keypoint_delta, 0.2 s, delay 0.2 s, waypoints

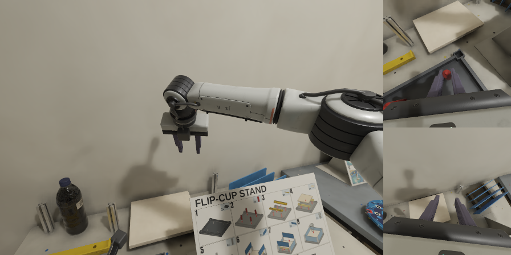R -7 264 538, 7 82 57, 99 0 -13, 50. L -156 538 301, 6 82 57, 99 0 -10, 23. Base. Head -15 19. Camera 1385, 0 33 95, 100 0 0

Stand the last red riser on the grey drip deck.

R500500500500500500500500500 L501505500476501502521500497 B499500500
